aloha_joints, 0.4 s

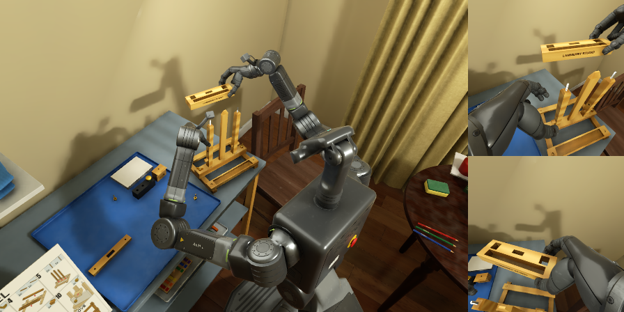R joints 83 28 -26 79 51 -94 50, 641 -208 349, 15 51 -85, 97 -25 2, 48, tips 15 14 124, 24 77 126, 6 77 125, -10 43 56, -22 42 51. L joints 72 19 -40 97 55 -82 62, 561 -9 254, -5 -59 -81, -100 9 0, 64, tips 15 -7 124, 24 -86 125, 6 -86 125, -10 -40 66, -21 -39 60. Torso joints 244. Base. Camera -152 612 1137, 46 -53 -72, -70 -71 7
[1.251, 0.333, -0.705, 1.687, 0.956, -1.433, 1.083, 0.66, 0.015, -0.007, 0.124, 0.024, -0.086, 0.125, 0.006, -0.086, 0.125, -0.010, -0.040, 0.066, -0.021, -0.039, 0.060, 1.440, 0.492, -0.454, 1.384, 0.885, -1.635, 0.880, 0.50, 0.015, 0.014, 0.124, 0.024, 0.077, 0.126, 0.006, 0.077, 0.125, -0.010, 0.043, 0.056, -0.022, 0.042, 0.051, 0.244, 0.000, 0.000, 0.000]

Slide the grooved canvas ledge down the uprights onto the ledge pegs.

[1.381, 0.289, -0.718, 1.585, 0.979, -1.519, 1.049, 0.67, 0.015, -0.007, 0.124, 0.024, -0.086, 0.125, 0.006, -0.086, 0.125, -0.010, -0.040, 0.066, -0.021, -0.039, 0.060, 1.379, 0.589, -0.359, 1.633, 1.087, -1.773, 0.895, 0.34, 0.018, 0.049, 0.115, 0.022, 0.059, 0.122, 0.006, 0.059, 0.120, -0.010, 0.043, 0.056, -0.021, 0.041, 0.051, 0.244, 0.000, 0.000, 0.000]
